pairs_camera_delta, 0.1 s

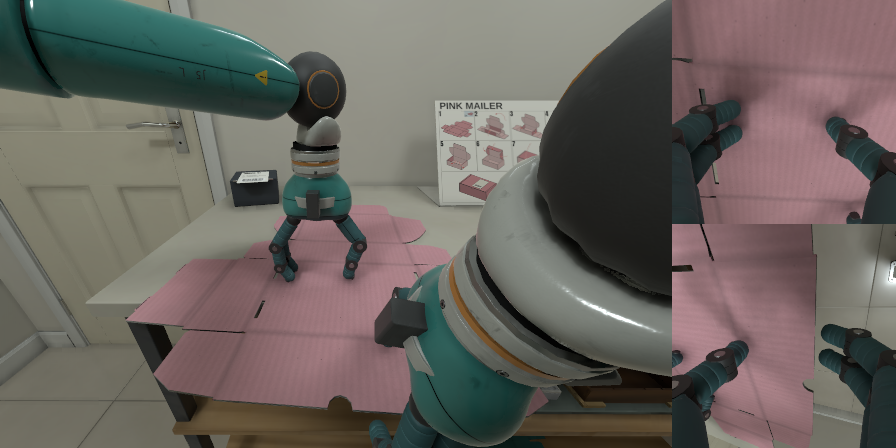R 52 142 218, -16 68 72, -11 71 -70, 60, tips 0 -39 146, 12 38 147, -12 37 147. L -25 68 361, 0 90 43, 100 2 -5, 70, tips 0 44 146, 12 -43 146, -12 -43 146. Base. Head 0 25. Camera 1052, 0 -91 -42

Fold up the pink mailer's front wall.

R: position x=+1 y=-15 z=+13 rotation rx=-0.1 ry=-0.1 rz=+0.0 grip=+1 thumb thumb_x=+0 thumb_y=+0 thumb_z=+0 index index_x=+0 index_y=+0 index_z=+0 middle middle_x=+0 middle_y=+0 middle_z=+0 | L: position x=+0 y=+7 z=+4 rotation rx=-0.5 ry=+0.6 rz=+0.0 grip=-1 thumb thumb_x=+0 thumb_y=+0 thumb_z=+0 index index_x=+0 index_y=+1 index_z=+0 middle middle_x=+0 middle_y=+0 middle_z=+1 | base forward=+0 left=+0 turn_left=+0.0
